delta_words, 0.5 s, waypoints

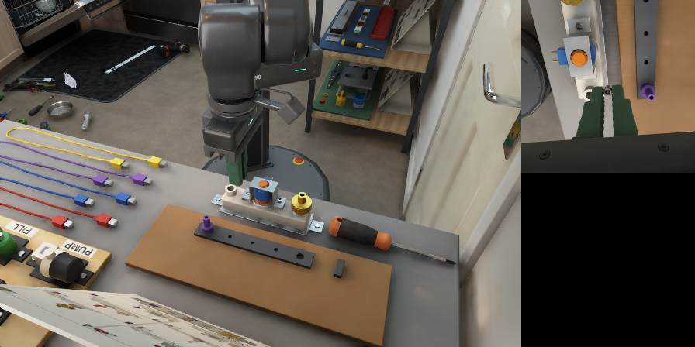R -38 418 459, 0 100 0, -35 0 -94, 8. Camera 527, 0 67 74, 100 0 0

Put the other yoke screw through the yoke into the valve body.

R right 9 down 22 away 26 tipaway 0 close 2
